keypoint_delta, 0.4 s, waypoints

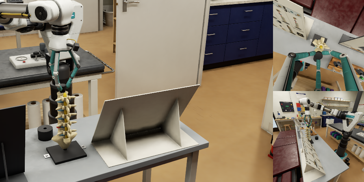R -259 558 1301, -1 100 0, -94 -1 -35, 23, tips 0 -17 199, 16 10 199, -15 8 199. Base. Camera 849, 1 40 92, 100 -4 0

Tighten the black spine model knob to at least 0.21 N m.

R499499498489501459512501541t500527490i467481485m532483485 B500500500
